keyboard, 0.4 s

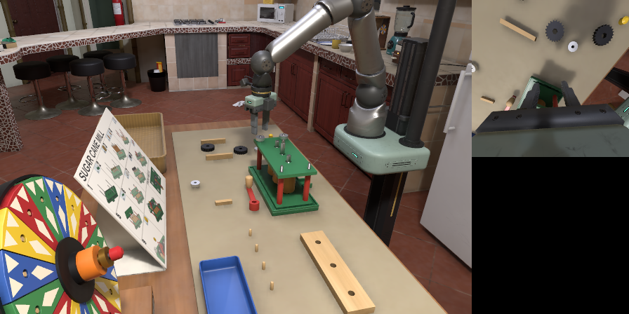R 85 444 1113, 0 100 0, 71 0 70, 44. Base. Camera 592, 0 45 90, 100 -1 0

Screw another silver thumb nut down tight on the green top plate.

> d3 f55 w75 q44 z5
